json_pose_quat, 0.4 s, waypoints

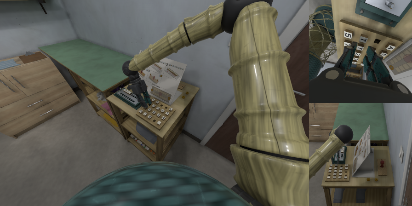R 610 8 82, -28 -32 -91, 74 -67 1, 29. Head -5 46. Camera 131 -7 565, 70 -6 -71, -8 -100 0
{"arm": {"position": [0.610, 0.008, 0.082], "rotation": [0.092, 0.892, 0.397, -0.195], "gripper": 0.029}, "head": [-0.083, 0.795]}

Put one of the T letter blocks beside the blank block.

{"arm": {"position": [0.610, 0.009, 0.048], "rotation": [0.092, 0.892, 0.397, -0.197]}}
